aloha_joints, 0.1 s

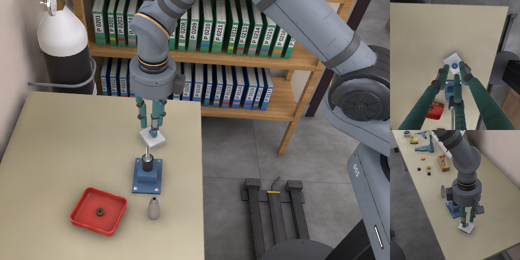R joints 37 -12 51 96 -10 38 -168, 549 -258 56, 0 0 -100, -72 -70 0, 31. Torso joints 722. Camera 511 371 781, -7 -65 -76, -100 0 10
[0.642, -0.218, 0.898, 1.684, -0.169, 0.655, -2.934, 0.24, 0.722]

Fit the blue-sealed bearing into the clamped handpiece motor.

[0.641, -0.218, 0.908, 1.686, -0.168, 0.638, -2.923, 0.24, 0.722]
